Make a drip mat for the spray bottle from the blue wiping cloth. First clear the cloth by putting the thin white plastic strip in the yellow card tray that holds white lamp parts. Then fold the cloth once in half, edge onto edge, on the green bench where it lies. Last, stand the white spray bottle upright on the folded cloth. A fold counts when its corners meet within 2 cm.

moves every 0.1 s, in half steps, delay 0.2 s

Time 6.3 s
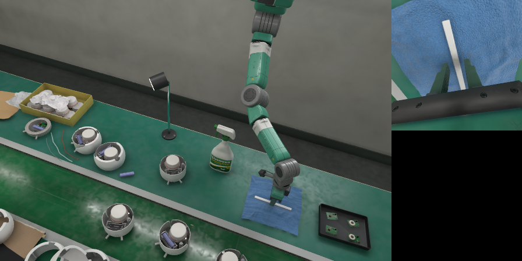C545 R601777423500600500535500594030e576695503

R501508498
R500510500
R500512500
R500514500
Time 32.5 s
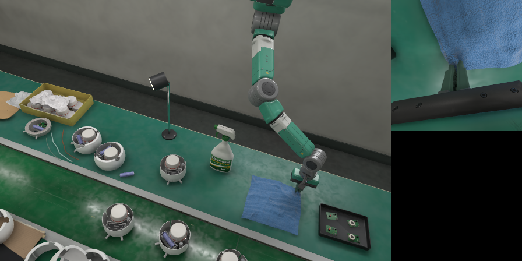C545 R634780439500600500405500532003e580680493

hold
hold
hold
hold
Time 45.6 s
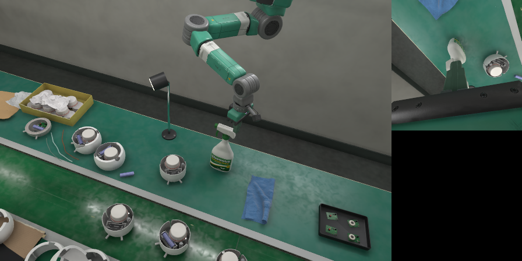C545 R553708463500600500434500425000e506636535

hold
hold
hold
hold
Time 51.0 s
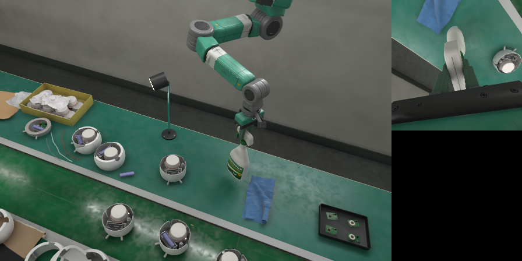C545 R563708454500600500413500451024e513637522

R545494458499538497500
R543494457498540499500e537502457
R543494457500540500500e543498453
R544494455500540500500e545498453
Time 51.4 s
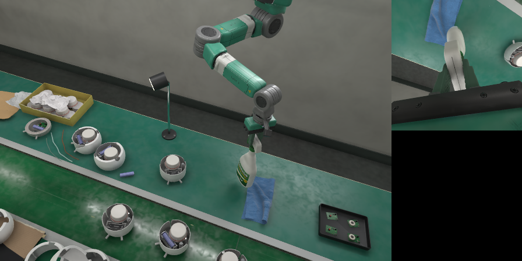C545 R572709446500600500403500476024e521639513

R544494455498538499500e543500459
R543494459498538499500e541500463
R537498463498540499500e537504468
R529502471498538499500e533504472
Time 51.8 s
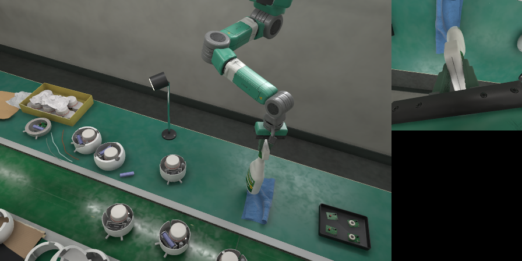C545 R580708437500600500400500503024e529639504

R522510472500532500500e532504474
R518522471500526500500
R507536477
R495548487
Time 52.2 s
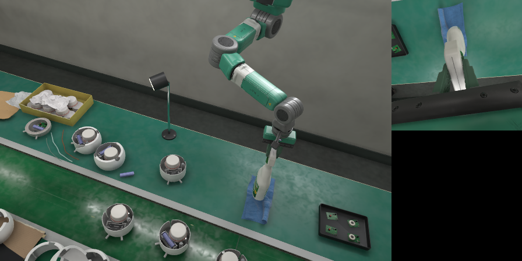C545 R586711431500600500404500528024e536641500

R489544495
R489528500
R496512500500500500500
hold
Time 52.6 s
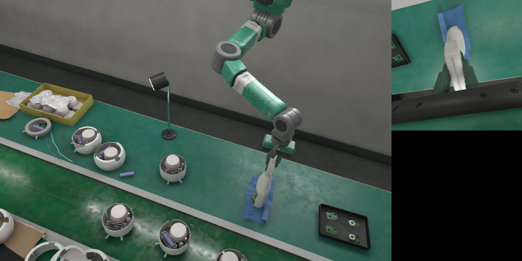C545 R586720429500600500405501531024e537647499

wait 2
R498500499
R500496500
hold
R500496500
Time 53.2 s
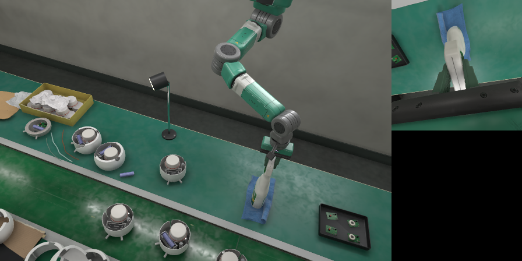C545 R585720429501600500405501532024e537647499

hold
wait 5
R500500500500500500536
hold
hold
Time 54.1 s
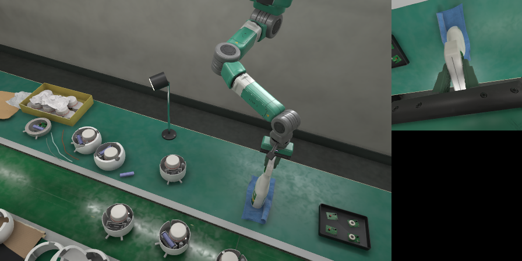C545 R585720429501600500405501532024e537647499

R500500500
hold
hold
R500492500
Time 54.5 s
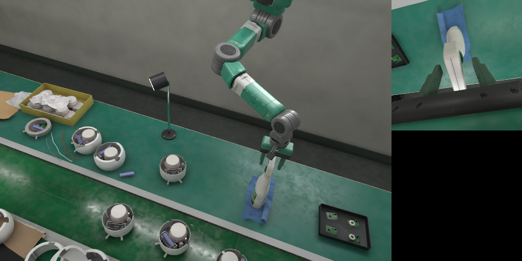C545 R585720429501600500405501532060e537647499

R498476499
R499450502501502503500
R500424504
R505408513500500500500
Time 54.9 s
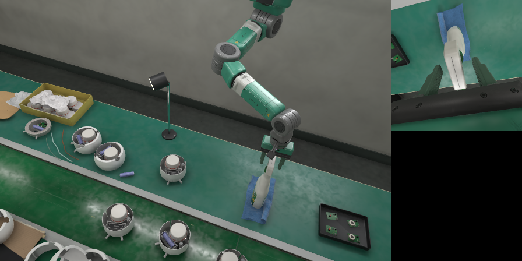C545 R585717429501600500405501532060e536645499

R509408525e484446513
R512420533e487446512
R512440529
R509464521
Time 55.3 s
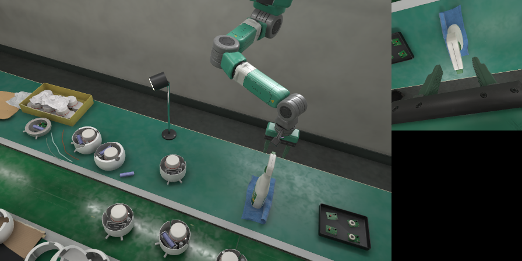C545 R586700432500600499405500532060e533635502

R503484510
hold
hold
hold
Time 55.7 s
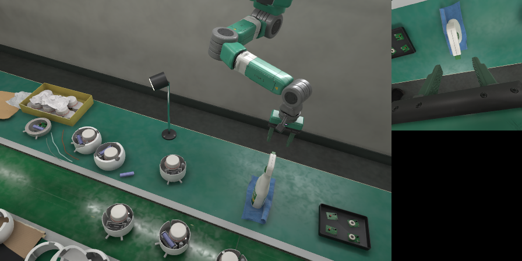C545 R588694436500600500405500532060e532632503

hold
hold
hold
hold
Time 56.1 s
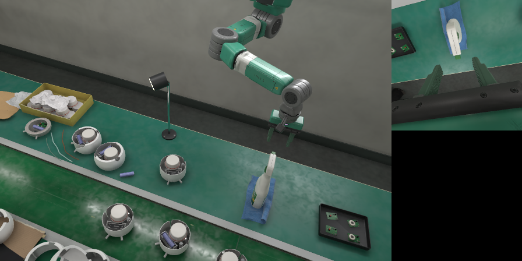C545 R588694436500600500405500532060e533632502

hold
hold
hold
hold
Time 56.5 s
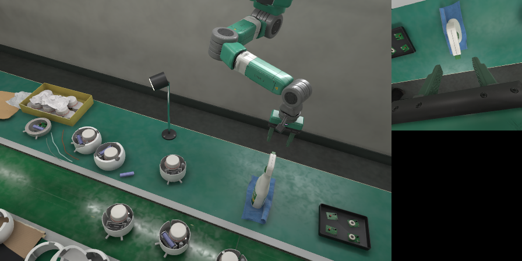C545 R588694436500600500405500532060e533632502

done
